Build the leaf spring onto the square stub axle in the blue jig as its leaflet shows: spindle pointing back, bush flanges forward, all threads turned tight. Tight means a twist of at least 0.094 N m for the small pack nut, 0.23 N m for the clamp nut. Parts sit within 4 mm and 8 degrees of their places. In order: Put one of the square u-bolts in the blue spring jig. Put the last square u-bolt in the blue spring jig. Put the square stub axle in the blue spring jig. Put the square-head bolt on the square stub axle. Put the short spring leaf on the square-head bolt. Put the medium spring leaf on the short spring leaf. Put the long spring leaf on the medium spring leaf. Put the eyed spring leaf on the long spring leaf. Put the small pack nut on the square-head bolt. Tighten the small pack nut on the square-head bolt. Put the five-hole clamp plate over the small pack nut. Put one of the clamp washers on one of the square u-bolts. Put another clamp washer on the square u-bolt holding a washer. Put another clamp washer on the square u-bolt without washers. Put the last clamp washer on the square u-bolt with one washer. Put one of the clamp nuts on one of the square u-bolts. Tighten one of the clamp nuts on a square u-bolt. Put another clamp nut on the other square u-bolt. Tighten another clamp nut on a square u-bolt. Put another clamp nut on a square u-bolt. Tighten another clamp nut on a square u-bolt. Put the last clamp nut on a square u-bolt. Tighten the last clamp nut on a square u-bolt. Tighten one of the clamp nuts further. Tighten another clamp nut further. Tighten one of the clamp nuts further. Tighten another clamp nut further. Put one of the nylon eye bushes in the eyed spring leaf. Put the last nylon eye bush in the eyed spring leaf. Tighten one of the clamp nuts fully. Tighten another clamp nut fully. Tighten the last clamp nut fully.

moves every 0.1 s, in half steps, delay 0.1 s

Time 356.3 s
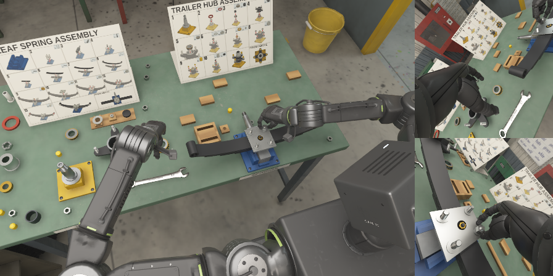C561 R557719382495600504426493566000t502532604i523548605m506538561r492535555l482534550e653671367 L472689348501600500486500401045t513500604i513421606m506463562r492466555l482467550e448657255

Rt507504500
Ri497496498
Rt508504499i496496499
Rt508504498i495496498
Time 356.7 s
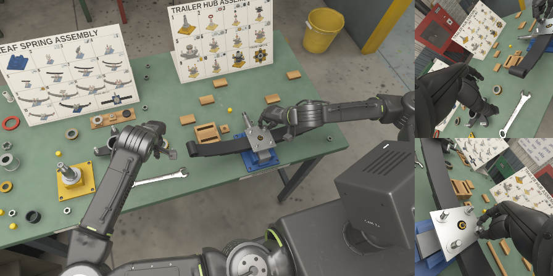C561 R557719382495600504426493566000t504530605i521549606m506538561r492535555l482534550e653671367 L472689348501600500486500401045t513500604i513421606m506463562r492466555l482467550e448657255

Rt509505498i495496498
Rt509506498i496495498
Rt508507498i497494498
hold
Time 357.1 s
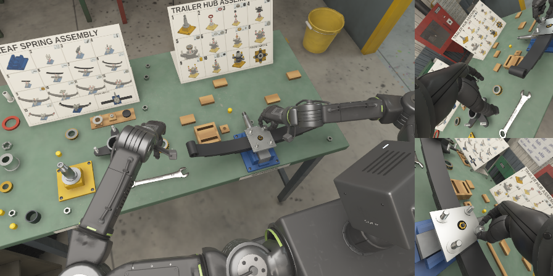C561 R557719382495600504426493566004t509528605i515552606m506538561r492535555l482534550e653671367 L472689348501600500486500401045t513500604i513421606m506463562r492466555l482467550e448657255

Rt503499500i498501500
Rt503496500i499504500
Rt502496500i499505500
Rt498497500i503503500
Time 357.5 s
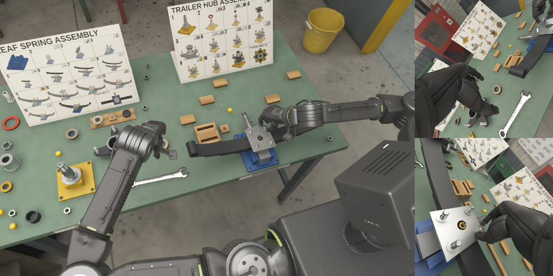C561 R557719382495600504426493566008t513525605i512554606m506538561r492535555l482534550e653671367 L472689348501600500486500401045t513500604i513421606m506463562r492466555l482467550e448657255

Rt491500500i508500500
Rt487504500i511496500
Rt488506500i510495500
Rt495507499i505494499
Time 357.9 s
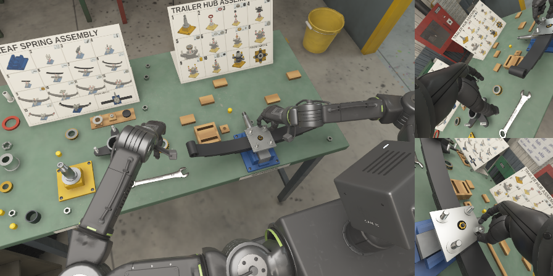C561 R557719382495600504426493566009t504525605i522555606m506538561r492535555l482534550e653671367 L472689348501600500486500401045t513500604i513421606m506463562r492466555l482467550e448657255

Rt502508499i499493499
Rt507509499i496491498
Rt508506500i496494499
Rt507504500i497496499
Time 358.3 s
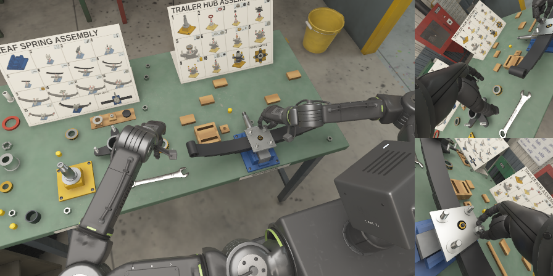C561 R557719382495600504426493566000t502531605i523548605m506538561r492535555l482534550e653671367 L472689348501600500486500401045t513500604i513421606m506463562r492466555l482467550e448657255

Ri497496499
Rt507504499i496496499
Rt508504498i495496498
Rt509505498i495496498
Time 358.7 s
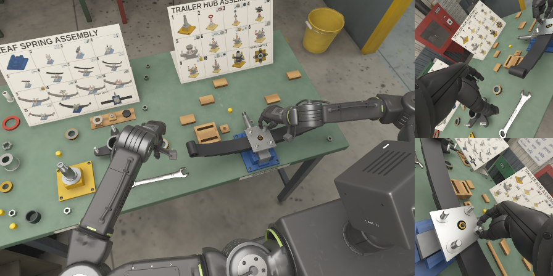C561 R557719382495600504426493566001t504530605i520550606m506538561r492535555l482534550e653671367 L472689348501600500486500401045t513500604i513421606m506463562r492466555l482467550e448657255

Rt509506498i495495498
Rt508507498
Rt507507498i498494498
Rt504500500i498501500
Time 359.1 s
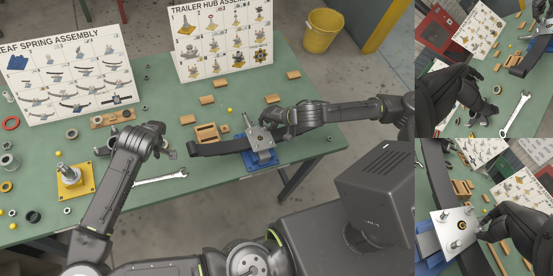C561 R557719382495600504426493566005t510527605i514552606m506538561r492535555l482534550e653671367 L472689348501600500486500401045t513500604i513421606m506463562r492466555l482467550e448657255

Rt503498500i499503500
Rt502496500i499505500
Rt500497499i501504499
Rt494498500i506502500
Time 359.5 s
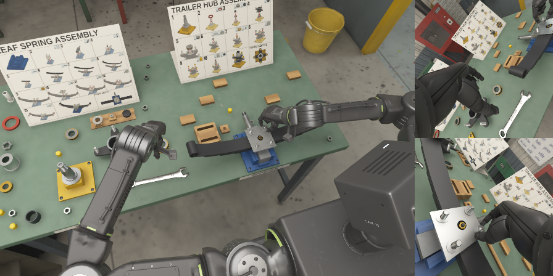C561 R557719382495600504426493566009t514524605i513556606m506538561r492535555l482534550e653671367 L472689348501600500486500401045t513500604i513421606m506463562r492466555l482467550e448657255

Rt489502500i510498500
Rt487505500i511495500
Rt492507500i507493500
Rt499508499i501493499
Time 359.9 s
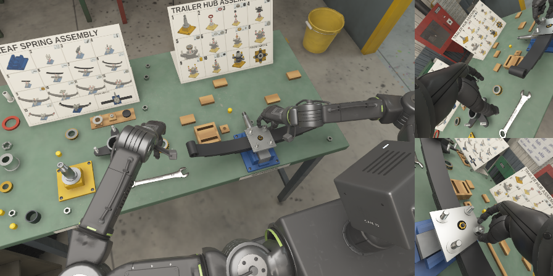C561 R557719382495600504426493566007t502526605i523554606m506538561r492535555l482534550e653671367 L472689348501600500486500401045t513500604i513421606m506463562r492466555l482467550e448657255

Rt505509499i497491498
Rt507508499i495492498
Rt507504500i496495499
hold
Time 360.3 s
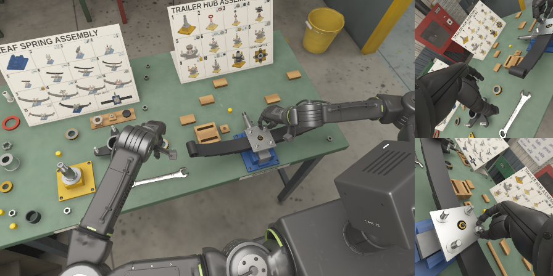C561 R557719382495600504426493566000t502532604i523548605m506538561r492535555l482534550e653671367 L472689348501600500486500401045t513500604i513421606m506463562r492466555l482467550e448657255

Rt508504499i497496498
Ri496496498
Rt508505498i495496498
Rt509505498i495495498
